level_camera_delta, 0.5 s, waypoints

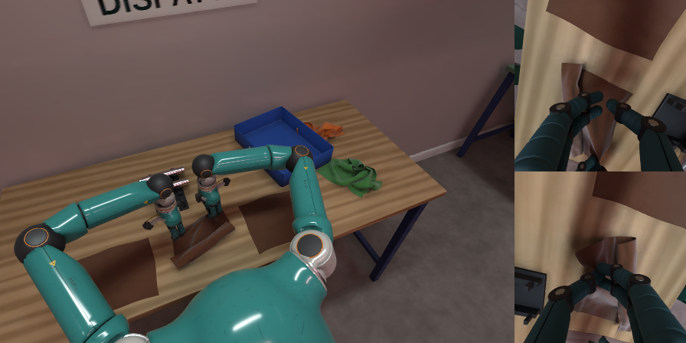R -150 902 660, 0 100 0, 66 0 -75, 0, tips 0 -4 146, 12 4 147, -12 3 147. L -261 894 570, 0 100 -1, -66 1 75, 4, tips 0 17 146, 12 -4 147, -12 -4 147. Base. Camera 977, 1 72 69, 100 -1 0

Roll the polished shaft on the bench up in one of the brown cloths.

Rt500534475i500472483m500473484 L500500503500504500525t500506500i500481500m500481500
